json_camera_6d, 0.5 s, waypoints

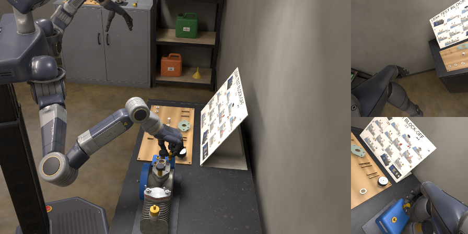R -20 129 1179, -3 83 55, 96 -13 24, 5, tips 15 36 124, 23 55 126, 6 57 125, -10 43 56, -22 42 51. L -280 -436 1617, -4 84 55, -95 14 -29, 96, tips 15 12 123, 21 -106 124, 4 -106 125, -13 -107 122, -28 -104 102. Base. Camera 887, 4 -84 -55
{"right": {"position": [-0.020, 0.129, 1.179], "rotation": [-0.270, -0.536, 0.800, 0.962, -0.126, 0.241], "gripper": 0.005, "thumb": [0.015, 0.036, 0.124], "index": [0.023, 0.055, 0.126], "middle": [0.006, 0.057, 0.125], "ring": [-0.010, 0.043, 0.056], "little": [-0.022, 0.042, 0.051]}, "left": {"position": [-0.280, -0.436, 1.617], "rotation": [0.321, 0.529, -0.786, -0.946, 0.140, -0.292], "gripper": 0.096, "thumb": [0.015, 0.012, 0.123], "index": [0.021, -0.106, 0.124], "middle": [0.004, -0.106, 0.125], "ring": [-0.013, -0.107, 0.122], "little": [-0.028, -0.104, 0.102]}, "base": [0.000, 0.000, 0.000]}

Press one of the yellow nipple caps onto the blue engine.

{"right": {"position": [-0.020, 0.133, 1.182], "rotation": [-0.270, -0.536, 0.800, 0.962, -0.125, 0.241], "gripper": 0.000, "thumb": [0.016, 0.047, 0.120], "index": [0.022, 0.049, 0.124], "middle": [0.005, 0.052, 0.123], "ring": [-0.010, 0.042, 0.056], "little": [-0.021, 0.041, 0.051]}, "left": {"position": [-0.280, -0.436, 1.617], "rotation": [0.321, 0.530, -0.785, -0.946, 0.140, -0.292], "gripper": 0.096, "thumb": [0.015, 0.012, 0.123], "index": [0.021, -0.106, 0.124], "middle": [0.004, -0.106, 0.125], "ring": [-0.013, -0.107, 0.122], "little": [-0.028, -0.104, 0.102]}, "base": [0.000, 0.000, 0.000]}
